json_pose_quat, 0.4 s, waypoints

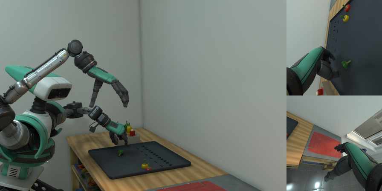R 458 -382 392, 0 0 -100, 100 0 0, 96, tips 15 -12 123, 21 106 124, 4 106 125, -13 107 122, -28 104 102. L 466 246 73, 17 44 -88, -93 36 0, 27, tips 15 -17 125, 15 -76 126, 6 -43 74, -10 -40 66, -22 -40 59. Base. Camera 551 -1578 579, 3 99 -13, 100 -3 -3
{"right": {"position": [0.458, -0.382, 0.392], "rotation": [0.000, 0.707, 0.707, 0.000], "gripper": 0.096, "thumb": [0.015, -0.012, 0.123], "index": [0.021, 0.106, 0.124], "middle": [0.004, 0.106, 0.125], "ring": [-0.013, 0.107, 0.122], "little": [-0.028, 0.104, 0.102]}, "left": {"position": [0.466, 0.246, 0.073], "rotation": [0.199, -0.551, 0.799, 0.137], "gripper": 0.027, "thumb": [0.015, -0.017, 0.125], "index": [0.015, -0.076, 0.126], "middle": [0.006, -0.043, 0.074], "ring": [-0.010, -0.040, 0.066], "little": [-0.022, -0.040, 0.059]}, "base": [0.000, 0.000, 0.000]}

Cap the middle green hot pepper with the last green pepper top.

{"left": {"position": [0.466, 0.247, 0.033], "rotation": [0.197, -0.554, 0.797, 0.138], "gripper": 0.021, "thumb": [0.015, -0.024, 0.125], "index": [0.015, -0.070, 0.126], "little": [-0.021, -0.040, 0.059]}}
